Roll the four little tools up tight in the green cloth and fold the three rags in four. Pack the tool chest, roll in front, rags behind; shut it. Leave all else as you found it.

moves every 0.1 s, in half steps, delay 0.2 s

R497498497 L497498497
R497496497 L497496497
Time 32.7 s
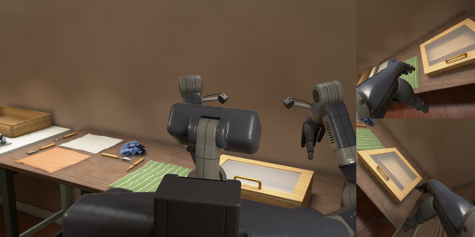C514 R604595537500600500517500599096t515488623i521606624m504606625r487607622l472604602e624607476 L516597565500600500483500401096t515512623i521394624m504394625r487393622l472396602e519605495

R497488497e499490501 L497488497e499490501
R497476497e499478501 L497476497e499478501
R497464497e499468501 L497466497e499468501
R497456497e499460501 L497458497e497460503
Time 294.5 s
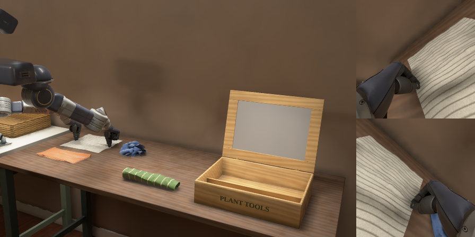C514 R399672766500600500542500591000t515539625i517551625m506545563r490543556l478541551e402609665 L343672792500600500458500409000t513457625i517448626m506455563r490457556l478458551e262611731

R501458501504502498500 L501458501504500498500e496482510
R501454501 L503454503504502498500
R501452501504500498500e511478505 L503452506504502498500t502500499i500501500m500500502r500501502l501501502
R503450506504502498500 L503450508m500501505r500502505l501502504
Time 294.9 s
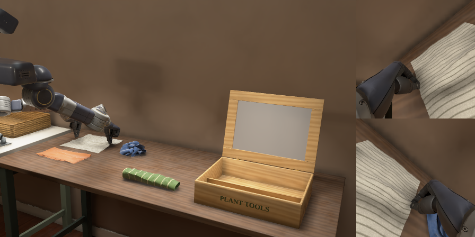C514 R400666767501600502543498590000t515540625i517551625m506545563r490543556l478541551e404608664 L343666794501600502458502409000t513457625i517449626m506455563r490457556l478458551e261609732

R504452504503502497500 L503452508503502497500t502493497i501508498m500501507r500502507l501502506
R504452507 L505452510504502498500t502488496i502512496m500500502r500501502l500500502
R503452508501500499500 L505452510t502494498i501506498m500500497r500499497l500499498
R503450511503500500500 L506450511501500499500t502496499i501502499m500500499r500500498l500499499
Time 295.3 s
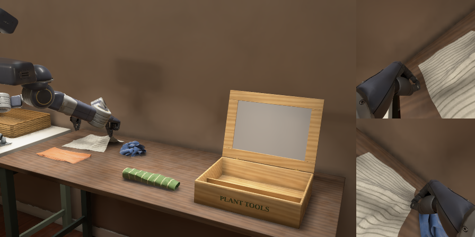C514 R401657768502600504543495590000t515540625i517551625m506545563r490543556l478541551e406604664 L344657795502600504457504410000t514459625i516448626m506456566r490458559l479460554e260606734

R506452511503502500500 L507452512501502499500t501497499i500501500m500501502r500501502l501501501
R507452512 L508454515503502500500t501498499i500499500m500500505r500501505l501501504e512470514
R506454511501502499500e500472514 L506456514503500500500i500498500m500500505r500501505l500501504
R506458511 L506458514501500499500t501495498i500501499m500500504
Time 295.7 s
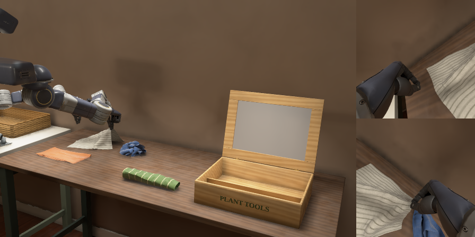C514 R402646771503600506544493590000t515540625i517551625m506545563r490543556l478541551e407599666 L346646799503600506456506411000t514460625i517450625m506456567r490459560l478460554e261601736

R505464510503500500500 L506462511501502499500t501497499i500499500
R503472506503500500500 L504472507i500498500m500500502r500500501l501500501
R503480503 L502480504501500499500
R500490500 L500490500r500500501
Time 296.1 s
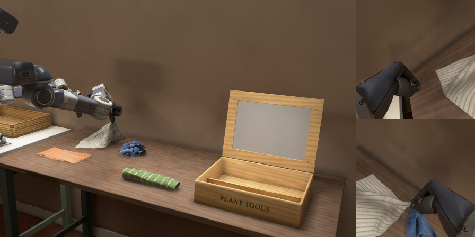C514 R403637774503600507545492589000t515540625i517551625m506545563r490543556l478541551e407594669 L347637802504600507455508411000t514461625i517450625m506457573r490460565l478461558e263596738

hold
hold
hold
hold
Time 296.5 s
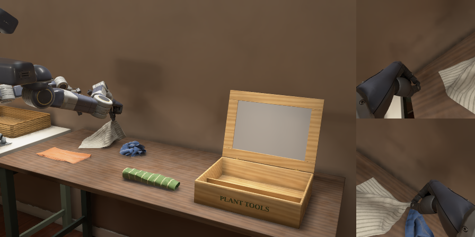C514 R404635775504600508545491589000t515540625i517551625m506545563r490543556l478541551e407593669 L348635803504600507455508411000t514461625i517450625m506457574r490460566l479461559e264595739

hold
hold
hold
L501506493500498500500t501498499i500497501
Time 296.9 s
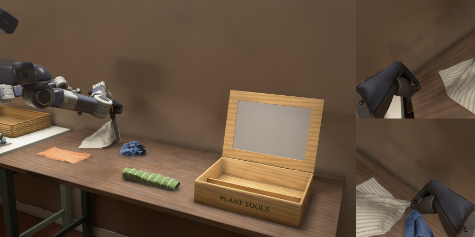C514 R404635775504600508545491589000t515540625i517551625m506545563r490543556l478541551e407593669 L348635803504600507455508411000t514461625i517450625m506457574r490460566l479461559e264595739

L504514490500494500500t501504500i499491502
L507522484499490501500t501513500i498482502
L509526481496486502500t501516500i498481500l500500501
L509532478496486502500i498484500
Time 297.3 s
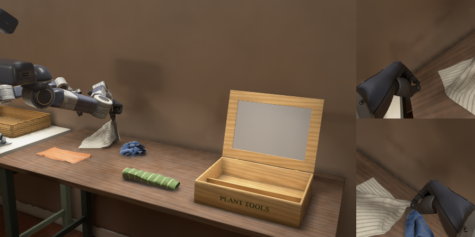C514 R404635775504600508545491589000t515540625i517551625m506545563r490543556l478541551e407593669 L348636802504600507457508410000t514462625i517448626m506457574r490460566l479461559e264596738

L511534477497484500500i499490498
L511536477497484500500i500497499
L511536477496484502500i500500499
L508536477496484502500t500499500e525504496
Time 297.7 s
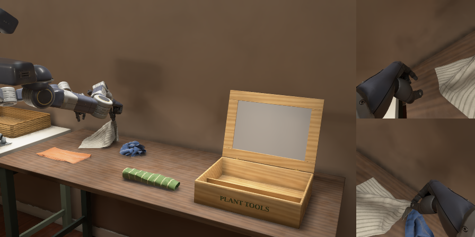C514 R404635775504600508545491589000t515540625i517551625m506545563r490543556l478541551e407593669 L350643798503600505467505406019t515477625i515429627m507456574r490460566l479461560e268599737

L511536477497484503500t500499500
L511534480497484503500
L511536480496484502500
L509536481497488500500
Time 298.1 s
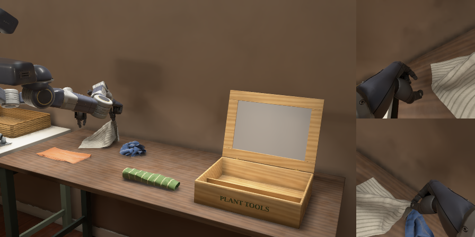C514 R404635775504600508545491589000t515540625i517551625m506545563r490543556l478541551e407593669 L352652794501600502479503402019t515477625i515429626m507456574r490460566l479461560e272601736

L509538484499492499500
L509538487
L510538490
L508536491
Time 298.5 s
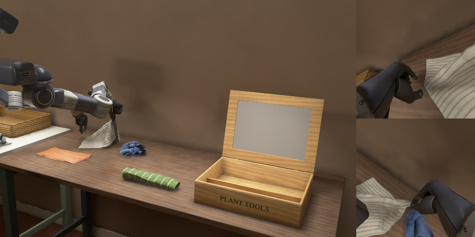C514 R404635774504600508545491589000t515540625i517551625m506545563r490543556l478541551e407593669 L355660790500600500488500401019t515477625i515429626m507456574r490460566l479461560e277604733

L508530494
L505524494
L504516496500500500500
hold
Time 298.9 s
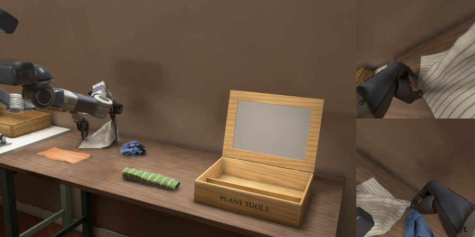C514 R404635775504600508545491589000t515540625i517551625m506545563r490543556l478541551e407593669 L357668788500600500488500401019t515477625i515429626m507456574r490460566l479461560e281606731

L499500499
hold
hold
hold
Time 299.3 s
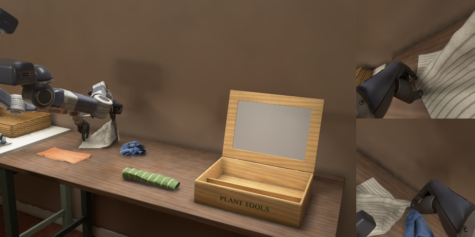C514 R404635774504600508545491589000t515540625i517551625m506545563r490543556l478541551e407593669 L358670788500600500488500401019t515477625i515429626m507456574r490460566l479461560e282607730

L497500497
L497502497
L499504499
L499506499
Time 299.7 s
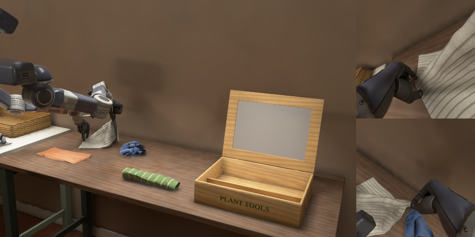C514 R404635775504600508545491589000t515540625i517551625m506545563r490543556l478541551e407593669 L358671788500600500488500401019t515477625i515429626m507456574r490460566l479461560e282607730

L500506497
L500504497i500501500
L497504497
hold
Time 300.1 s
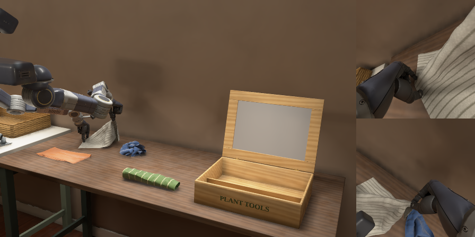C514 R404635775504600508545491589000t515540625i517551625m506545563r490543556l478541551e407593669 L358672788500600500488500401019t515477625i515429626m507456574r490460566l479461560e282608730

L497502497
hold
hold
Lt500495500i500506500
hold
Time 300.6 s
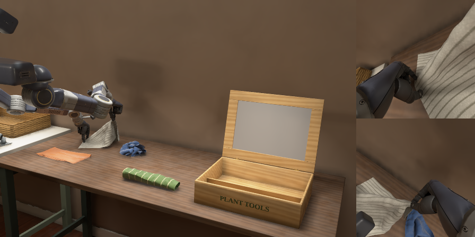C514 R404635774504600508545491589000t515540625i517551625m506545563r490543556l478541551e407593669 L358672788501600500488500401018t515477625i515430626m507456574r490460566l479461560e282608730

Lt500495500i500506500
Lt500495500i500507500
Lt500495500i501507500
Lt500495500i501507500
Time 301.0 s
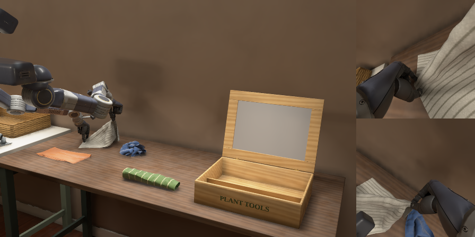C514 R404635774504600508545491589000t515540625i517551625m506545563r490543556l478541551e407593669 L358672788501600500488500401012t515472625i515435626m507456574r490460566l479461560e282608730

Lt500495500i501507500
Lt500495500i501507500
Lt500494500i501508499
Lt500494499i501508498
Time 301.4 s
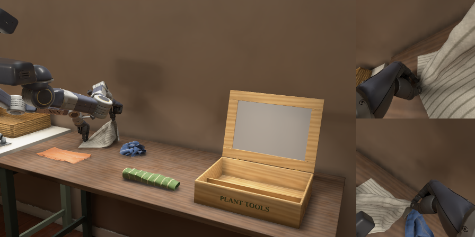C514 R404635774504600508545491589000t515540625i517551625m506545563r490543556l478541551e407593669 L358672788501600500488500401002t515467625i516443627m507456574r490460566l479461560e282608730

Lt500493500i501508498
Lt500492499
Lt501491497i501508497l500500499
Lt501483494i502514494m500500497r500500497l500500497
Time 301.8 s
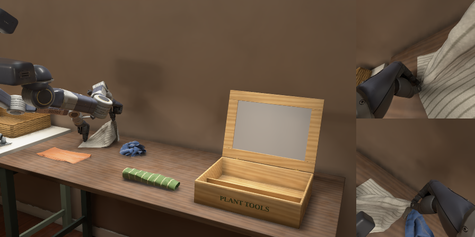C514 R404635774504600508545491589000t515540625i517551625m506545563r490543556l478541551e407593669 L358672788501600500488500401000t515464626i517448626m506456574r490460566l479461560e282608730

Lt503477491i504520491
Lm500500497r500500497l501500497
Lm500500497r500500497l501499498
Lm500500497r500500497l501499498
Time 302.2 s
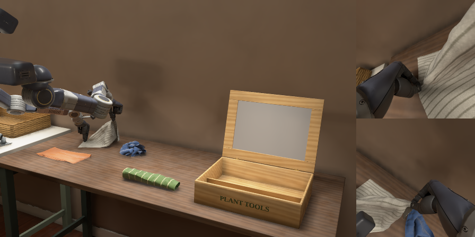C514 R404635774504600508545491589000t515540625i517551625m506545563r490543556l478541551e407593669 L358672788501600500488500401000t514464625i517451625m507456571r490460563l479461557e282608730

Lm500500497r500500497l500500498
Lm500500497r500500497l500500498
Lm500500497l500500498
Lm500500497r500499498l500499498
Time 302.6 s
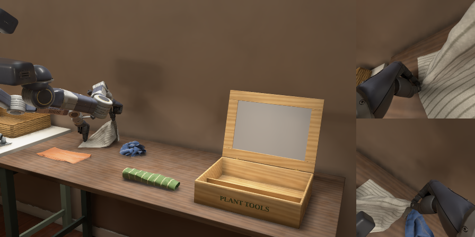C514 R404635774504600508545491589000t515540625i517551625m506545563r490543556l478541551e407593669 L358672788501600500488500401000t514464625i517450625m507456568r490460560l479460555e282608730

Lm500500497l500499498
Lm500499498r499499498
Lr499499499l500499499
Lm500499499l500499499
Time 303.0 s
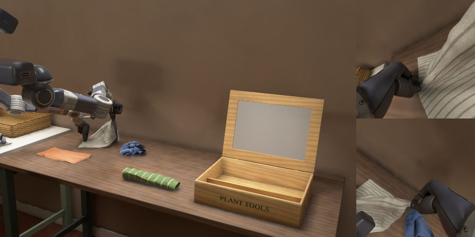C514 R404635774504600508545491589000t515540625i517551625m506545563r490543556l478541551e407593669 L358672788501600500488500401000t514464625i517450625m507456564r490459557l479459552e282608730

Lr500498499
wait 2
L494496500501502501500
L490488505501504501500
L488478507500506500500
L485470508501510499500e478490512
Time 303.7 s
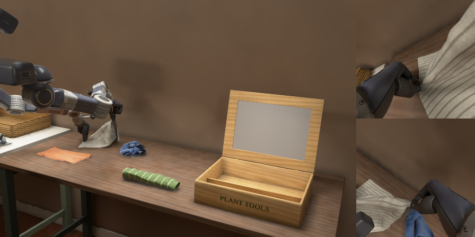C514 R404635774504600508545491589000t515540625i517551625m506545563r490543556l478541551e407593669 L358672788500600500487500401000t514464625i517450625m507455563r490457556l478458551e282608730

L483466509503512500500e475486515
L483464512503510500500
L485464513501510499500
L486462515501510499500
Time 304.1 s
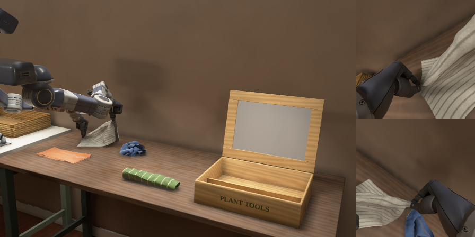C514 R404635774504600508545491589000t515540625i517551625m506545563r490543556l478541551e407593669 L354666791500600502480502402000t514464625i517450625m507455563r490457556l478458551e277606732

L486462515503512500500
L485462513503512500500
L485462513501510499500
L488462513501510499500
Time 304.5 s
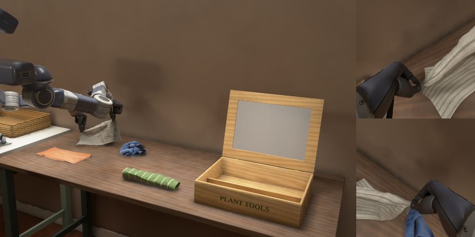C514 R404635775504600508545491589000t515540625i517551625m506545563r490543556l478541551e407593669 L352658794501600503472503404000t514464625i517450625m507455563r490457556l478458551e272604734

L491462513504510498500
L492462512504510498500
L492460512503508500500e492478509
L495460511501508499500
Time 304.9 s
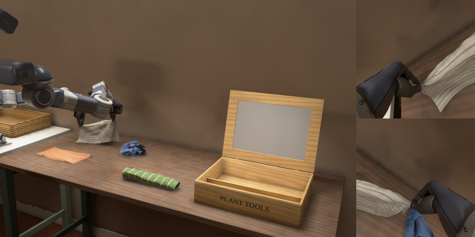C514 R404635775504600508545491589000t514539626i517551625m506545563r490543556l478541551e407593669 L350650798502600505465505407000t514464625i517450625m507455563r490457556l478458551e268602736

L496460510501508499500
L497460509503508500500
L496462507503506500500
L497468506501506499500
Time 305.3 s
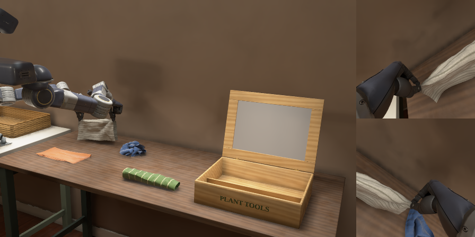C514 R404635775504600508545491589000t514539626i517551625m506545563r490543556l478541551e407593669 L349641801503600506459507409000t514464625i517450625m507455563r490457556l478458551e265598737

L499476504501506499500
L497484503
L497490500
hold
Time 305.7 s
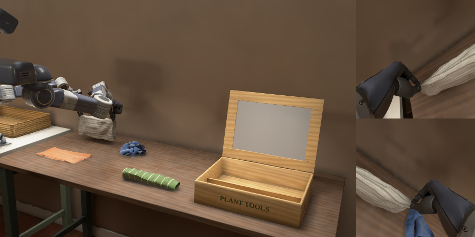C514 R404635775504600508545491589000t514539626i517551625m506545563r490543556l478541551e407593669 L349636802504600507455508411000t515464625i517450625m507455563r490457556l478458551e265595738

hold
hold
hold
R500498497
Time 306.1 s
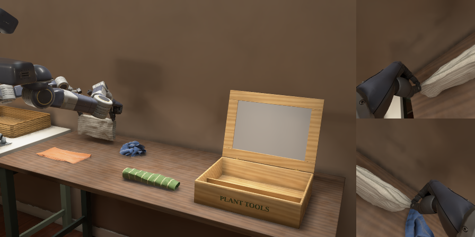C514 R404635775504600508545491589000t514539626i517551625m506545563r490543556l478541551e407593669 L348635803504600507455508411000t515464625i517450625m507455563r490457556l478458551e264595739

hold
hold
R498504496497500500500 L497504497499500501500
R498512493496500502500 L496512496496500502500
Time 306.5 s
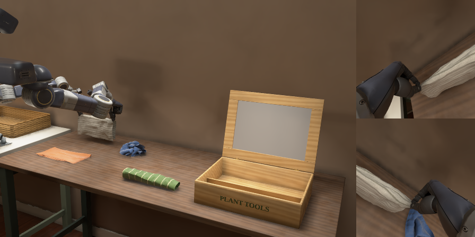C514 R404635775504600508545491589000t514539626i517551625m506545563r490543556l478541551e407593669 L348635803504600507455508411000t515464625i517450625m507455563r490457556l478458551e264595739

R497520492492500503500 L494520492492500503500
R497524489490500505500 L493524490490500505500
R494524483 L491524486e499504499
R492524479501500499500 L489524479501500499500
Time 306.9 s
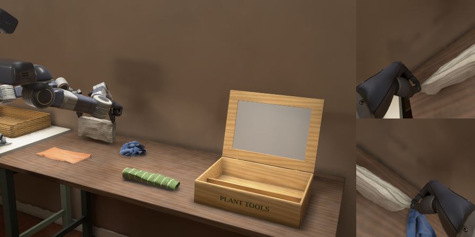C514 R403638773502600503545496589000t514539626i517551625m506545563r490543556l478541551e406594670 L348638802502600503455504411000t515464625i517450625m507455563r490457556l478458551e265595738

R489520473506500497500 L486520474507500498500
R488518469510500495500e515522473 L483518471508500497500
R486518471510500495500e514522467 L485520469510500495500
R485520472510500495500e509524473 L486520471510500495500
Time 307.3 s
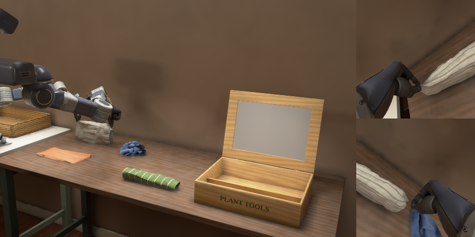C514 R402643769503600505545495589000t512541625i517549625m506545563r490543556l478541551e408598667 L345643798502600505455505411000t515464625i517450625m507455563r490457556l478458551e262598737

R485522472510500495500 L488520472510500495500
R486520471510500495500t504502500i500502501m500500502r500500502l501500501 L488520472510500495500
R486520471510500495500m500499506r500499505l501499504 L486520471510500495500
R485522472510500495500t503504499i500499500m500499507r500498506l501498506 L486520471510500495500
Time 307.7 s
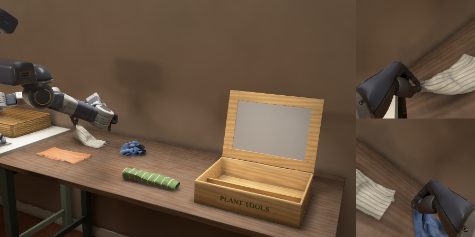C514 R399648764506599512545486588000t512541625i517549625m506545563r490543556l478541551e410603660 L342648792506599512456513411000t515463625i517450625m507455563r490457556l478458551e254605734

R485522472510500495500t503512496i502490497m500500502r500499502l500499502 L488522472510502495500
R488522472510500495500t502506498i500495498m500500498r500501498l500501499 L486522474508502494500
R488522472510500495500t502504499i500498500m500500499r500500499l500500499 L486522474508500494500e478528474
R486522474510500495500t502502499i500501500m500499503r500499502l501499502 L488522472510500495500e481526474
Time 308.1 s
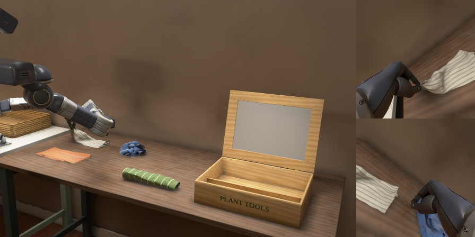C514 R396652758510598520544478587000t513541625i518550625m506544568r490541561l479540555e410610652 L340653787510598519456522413000t515463625i517450625m507455563r490457556l478458551e248612729

R486522474510500495500i500501500m500500505r500499504l501499504 L486522471510500495500e482530469
R488522472510500495500t502507498i501496499m500500503l500500502 L486522471510500495500e482532467
R486522471508500494500i501495498m500501500r499500500e492524471 L486522474510500495500
R486522474508500494500m500500498r500500498l500500498e491522472 L486522474510500495500
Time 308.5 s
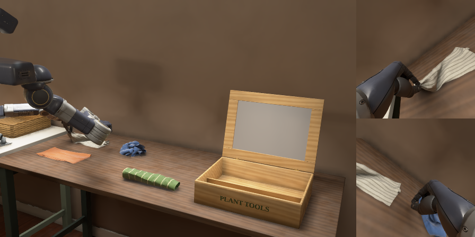C514 R393658753513595527543470585000t513540625i517552626m506544571r490541563l479539557e409617645 L337658781514596526457529415000t514463625i517450625m507455563r490457556l478458551e243619722

R486522474510500495500m500500498l500500498e488526469 L486524474510500495500
R488522472510500495500t502505498m500500498r500501498 L488524472510500495500
R488522472510500495500i500495499 L486522474510500495500
R486522474510500495500 L486522474510500495500
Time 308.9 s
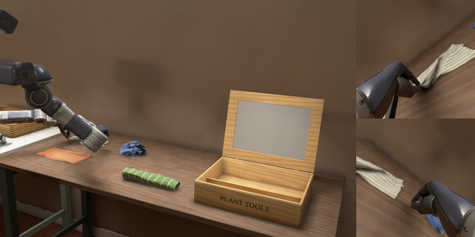C514 R391663747517593533542463583000t513542625i517552625m506544569r490541561l478540556e407623638 L334663776517593533458537417000t514463625i517450625m507455563r490457556l478458551e239626713

R486522474510500495500 L486522474510500495500
R488522472510500495500i501496498 L488522472510500495500
R488520475508500497500 L488520475508500497500e493518455
R489518479506500497500t502504498i501498499 L491518478507500498500e496514463
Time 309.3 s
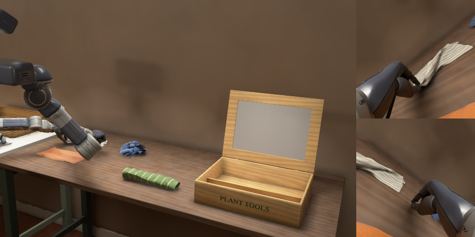C514 R388667742520589540540455580000t513541624i517551626m506544568r490541561l478540555e402629630 L332667771521589540459545420000t514463625i517450625m507455563r490457556l478458551e236633702

R492514485506500497500t501501499i500503500m500500502r500499502l501500501 L491514483506500497500e498510470
R495510487m500499503r500499503l501500502 L494508489
R496504493501500499500t501504499i500502500m500499504r500499503l501500503 L497504494501500499500
Rt501505499i500501500m500500502r500500502l500500502
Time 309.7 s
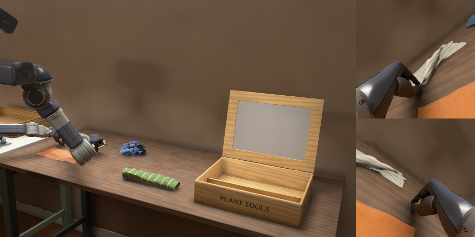C514 R386671738522587544539450578000t513539624i518550625m506544569r490541562l479540556e398633624 L330671767523587544461549423000t514463625i517450625m507455563r490457556l478458551e235636693

hold
Rt501504499
Rt501503499i500502500
hold
R501498499m500500501
hold
Rt501504499
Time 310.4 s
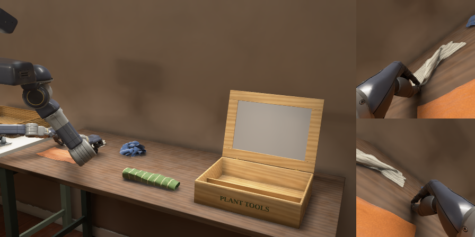C514 R386671738523587544539450577000t513539624i518550625m506544572r490541564l479540558e397633623 L330671767523587544461550423000t514463625i517450625m507455563r490457556l478458551e235637692

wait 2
Rm500500499
R501498499499500501500t501503499 L499500499499500501500t502479493i503519492
R500498497494500503500t501496500i499509502m500500501r500500501 L497498497494500503500t502490496i502507497m500501503r500501502l501501502
R498496496490500505500t501485500i499520503l500500501 L498498496490500505500t501507499i499489500m500501506r500501504l501501503
R498494496489500506500t501480500i499520501m500500502r500500502 L498496496489500506500t500516500i497479501m500502509r500502509l500501505
